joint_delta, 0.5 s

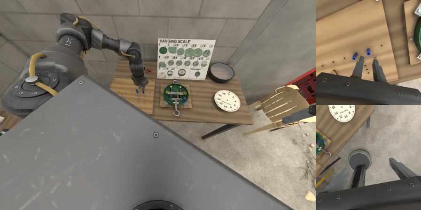R joints -32 145 36 127 -53 28 170, 422 -301 407, 0 0 -100, 0 -100 0, 110. L joints 79 57 -111 106 -62 -14 -44, 423 401 80, 0 0 -100, -2 -100 0, 24. Torso joints 896. Base. Head 34 63. Camera 102 35 724, 37 26 -89, 56 -83 0

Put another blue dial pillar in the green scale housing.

R501500500500500500500500 L469553496472542501439500 B500500500 E500500
